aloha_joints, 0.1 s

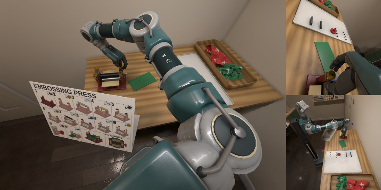R joints 95 20 -116 49 103 -112 169, 600 -231 919, -1 0 -100, -81 -58 1, 37, tips 17 20 124, 24 71 125, 6 72 125, -10 40 64, -21 39 59. Torso joints 672. Base. Head -36 58. Camera 109 -47 1379, 43 -31 -85, -59 -80 0
[1.654, 0.354, -2.021, 0.850, 1.791, -1.953, 2.946, 0.38, 0.017, 0.020, 0.124, 0.024, 0.071, 0.125, 0.006, 0.072, 0.125, -0.010, 0.040, 0.064, -0.021, 0.039, 0.059, 0.672, 0.000, 0.000, 0.000, -0.635, 1.008]

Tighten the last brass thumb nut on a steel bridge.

[1.655, 0.359, -2.022, 0.860, 1.789, -1.948, 2.944, 0.55, 0.008, 0.009, 0.124, 0.024, 0.071, 0.125, 0.006, 0.071, 0.126, -0.010, 0.041, 0.066, -0.021, 0.039, 0.059, 0.672, 0.000, 0.001, 0.003, -0.635, 1.008]
